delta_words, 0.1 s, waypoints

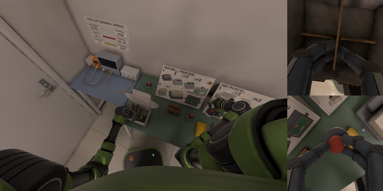R 476 704 305, 17 97 16, 48 6 -87, 20, tips 0 -19 145, 12 19 146, -12 18 145. L -53 871 326, 7 94 34, 94 5 -34, 0, tips 0 10 145, 12 -5 146, -12 -5 146. Base. Camera 929, 0 86 51, 100 0 0

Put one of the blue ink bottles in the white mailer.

R up 1 tipaway 0 close 14t500517494i500484494m500486495 L down 12 open 1t500493497i500506497m500506498 B500500500
